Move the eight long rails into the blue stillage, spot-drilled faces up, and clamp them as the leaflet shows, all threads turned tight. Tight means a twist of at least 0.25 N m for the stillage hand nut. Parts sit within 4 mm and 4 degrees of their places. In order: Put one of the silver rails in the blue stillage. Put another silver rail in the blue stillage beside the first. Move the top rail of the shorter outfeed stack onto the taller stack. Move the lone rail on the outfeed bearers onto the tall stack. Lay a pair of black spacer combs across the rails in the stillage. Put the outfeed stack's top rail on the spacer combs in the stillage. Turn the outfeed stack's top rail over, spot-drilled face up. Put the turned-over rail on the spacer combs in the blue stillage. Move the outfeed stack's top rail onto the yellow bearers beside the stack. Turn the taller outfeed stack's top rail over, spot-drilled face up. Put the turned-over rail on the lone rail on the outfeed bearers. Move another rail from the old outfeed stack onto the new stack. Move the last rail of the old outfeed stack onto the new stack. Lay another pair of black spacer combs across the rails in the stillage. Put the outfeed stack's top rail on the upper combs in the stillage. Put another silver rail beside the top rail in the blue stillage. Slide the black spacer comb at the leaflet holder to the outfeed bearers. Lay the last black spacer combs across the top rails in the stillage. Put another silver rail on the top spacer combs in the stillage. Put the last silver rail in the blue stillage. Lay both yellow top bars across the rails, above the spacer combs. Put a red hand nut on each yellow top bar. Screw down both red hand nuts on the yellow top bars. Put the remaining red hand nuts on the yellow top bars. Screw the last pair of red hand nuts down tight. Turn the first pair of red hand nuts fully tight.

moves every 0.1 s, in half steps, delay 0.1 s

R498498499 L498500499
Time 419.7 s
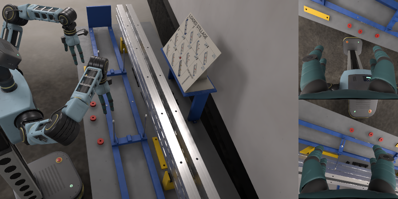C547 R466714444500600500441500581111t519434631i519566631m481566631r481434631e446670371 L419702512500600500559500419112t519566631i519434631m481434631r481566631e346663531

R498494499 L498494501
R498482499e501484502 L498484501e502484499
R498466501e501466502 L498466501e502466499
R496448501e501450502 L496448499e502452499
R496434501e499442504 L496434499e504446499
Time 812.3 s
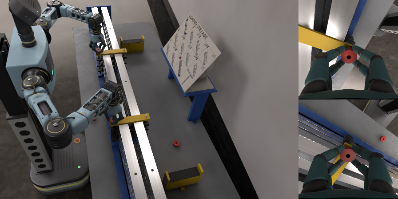C547 R479747442500600500442500582015t519484629i519516630m481514630r481484630e436689378 L435747586500600500410500456013t519516630i519487630m481485630r481517630e365696616

R496498499500636500500 L496498501500644500500
R496498499500636500500e501496502 L495498504500646500500
R496498499500636500500 L497498503500646500500
R496498501500636500500 L497498503500646500500
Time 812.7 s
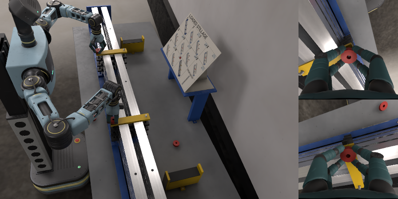C547 R479747442500600500516500599015t519484629i519516630m481514630r481484630e437689378 L435747586501600500407501536013t520516630i519487630m481485630r481517630e364696616

R496498501500636500500 L497498503502646499500t499491497i501516493m501515494r501484494
R496498501500636500500 L497498505502646499500
R496498501500636500500 L497498505502646499500e504494501
R496498501502636499500e500496500 L497498505500644500500e502496501
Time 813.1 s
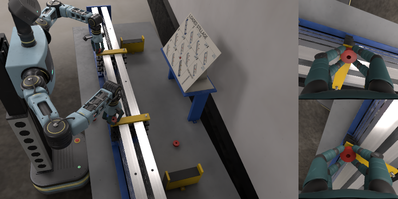C547 R479747442500600500581500559015t519484629i519516630m481514630r481484630e437690378 L435747585501600500465500594013t519516630i519487630m481485630r481517630e364696616

R496498501502636499500 L499498504500644500500
R496498501500636500500 L499498504502646499500
R496498501500636500500 L499498504502646499500i501517493m501516493r501485494
R497498503500636500500 L499498504502646499500
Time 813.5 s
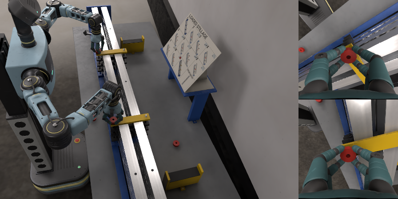C547 R479747442500600500599500485015t519484629i519516630m481514630r481484630e437689378 L435747586500600500545500589013t519516630i519487630m481485630r481516630e364696616

R497498503500636500500 L499498502502646499500i501518492m501516493r501485494
R497498503500636500500 L501498502500646500500
R497498503500636500500e501496502 L501498502500646500500
R496498501500636500500 L501498502499638498500i501518492m501516493r501485494
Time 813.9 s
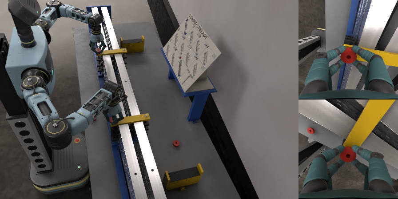C547 R478747442500600500560500420015t519485629i519516630m481514630r481484630e437690378 L435747586499600500596501526013t519516630i519487630m481485630r481516630e365696616

R496498501502636499500 L501498502499598498500i501518492m501516493r501485494
R498498501502630499500 L501498502499554498500i501518492m501516493r501485494
R499498502500594500500 Li501518492m501516493r501485494
Li501518492m502516493r502485494
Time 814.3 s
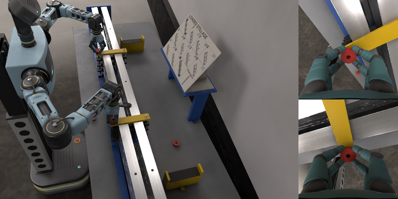C547 R478747442500600500488500401015t519484629i519516630m481514630r481484630e436690378 L435747586500600500596500474013t519516630i519487630m481485630r481517630e365696616

Li502518492m502516493r502485494
Li502518492m502516493r502485494
R498498501 Li502518492m502516493r502485494
Li502518492m502516493r502485494
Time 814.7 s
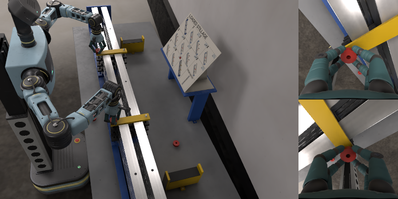C547 R478747442500600500475500403016t519484630i519517630m481514630r481484630e437690378 L435747586500600500596500472014t519516630i519486631m481484630r481517630e365696616

Rt499504499i501491497m501491497r501509497 Lt499496499i501509497m501508497r501492498
Rt500501500i500501500m500501500r500501500 Lt501500500i500499500m500501500r500499500
Rt500498500i500502500m500502500r500498500 Lt500502500i500498500m500498500r500502500
Rt500496500i500504500m500504500r500496500 Lt500504500i500496500m500496500r500504500
Rt500492500i500507500m500509500r500492500 Lt499508500i500490500m500492500r500508500
Rt499490501i500508500m500511500r500491500 Lt499507501i500488500m500491500r500509500
Rt499494501i500505500r500494500 Li500492500
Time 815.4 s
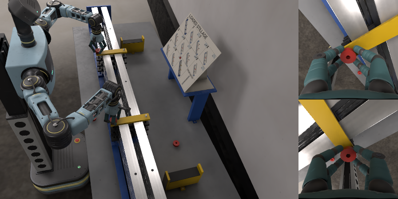C547 R478747442500600500475500403028t519478630i519522631m481521631r481478631e437690378 L435747586500600500596500473027t519522630i519479631m481478631r481523631e365696616

Rt500498501m500504500 Li500497500m500497500r500502500
R498498499499478498500m500501500 L498498499500476500500t500501500
R498498499499436498500m500499500 L498498499500436500500t500501500e502492501
R498498501500396500500 L498498499500396500500
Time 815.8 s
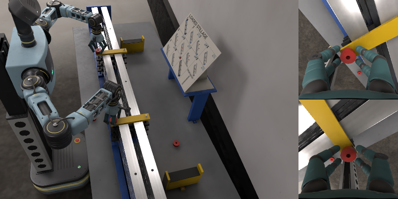C547 R478747442500600500480500402035t519474631i519526631m481527631r481474631e436690378 L435747586500600500598500479035t519525631i519474631m481474631r481527631e365696616

R498500501500374500500e501496502 L498498499500374500500
R498500501500366500500 L498500499500366500500
R498500499500364500500 L498500499500364500500
R498498499500364500500 L498500501500364500500
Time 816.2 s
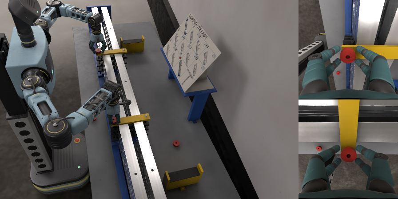C547 R478747442500600500548500412035t519474631i519526631m481526631r481474631e437689378 L435747586500600500588500547036t519526631i519474631m481474631r481526631e364695616

R498498499500364500500 L498498501500364500500
R498498499500364500500 L498498501500364500500
R498500499500364500500e501496502 L498500499500364500500
R498500499500364500500 L498500499500364500500
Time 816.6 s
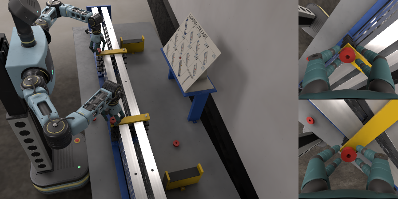C547 R478747442500600500596500472035t519474631i519526631m481526631r481474631e436690378 L435747586500600500530500595036t519526631i519474631m481474631r481526631e364695616

R500500500500364500500 L498500499500364500500
R498500501500362500500 L498498499500364500500
R498498501500362500500 L498498499500364500500
R498498499500364500500 L498498499500364500500
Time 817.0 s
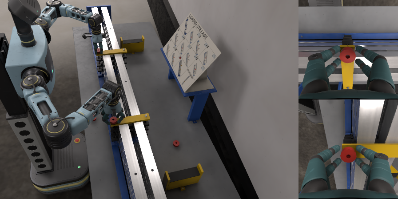C547 R478747442500600500588500548035t519474631i519526631m481526631r481474631e436689378 L435747586500600500454500589036t519526631i519474631m481474631r481526631e365695616

R498498499500364500500 L498500501499364498500
R498500499499364498500e502494501 L498498501499364498500e499502502
R498500501499364498500 L498500501499364498500
R498498501499364498500 L498498499498364501500
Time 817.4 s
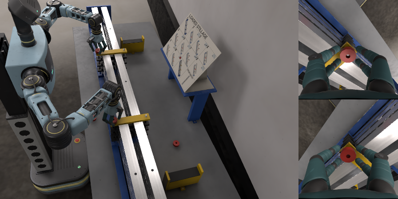C547 R478747442500600500529500596035t519474631i519526631m481526631r481474631e436689378 L435747586500600500405500531036t519526631i519474631m481474631r481526631e365696616

R498498499498364501500 L498500499498364501500
R499498498498386501500 L499498498500364500500
R499500498498428501500 L498500501500364500500
L498498501500364500500
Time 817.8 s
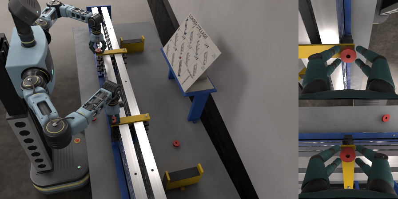C547 R478747442500600500458500591035t519474631i519526631m481526631r481474631e436689378 L435747586500600500411500455036t519526631i519474631m481474631r481526631e365696616

L498500501499364498500
L498498499502364499500e502494501
L498500499502364499500
L498498499500364500500
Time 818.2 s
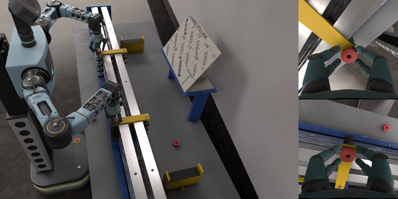C547 R478747442500600500451500587035t519474631i519526631m481526631r481474631e437689378 L435747586500600500468500405036t519526631i519474631m481474631r481526631e365696616

L498500499499364498500
L498498501500388500500
L498498501500430500500
L498498501500468500500
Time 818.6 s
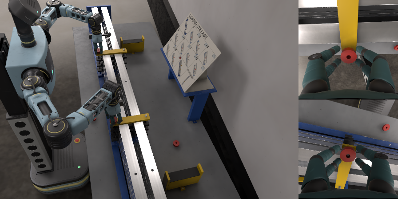C547 R478747442500600500451500587035t519474631i519526631m481526631r481474631e437689378 L435747586500600500538500408036t519526631i519474631m481474631r481526631e365696616

hold
L498500499
hold
Rt500505500i500496500m500496500r500504500 Lt500495500i500505500m500504500r500496500
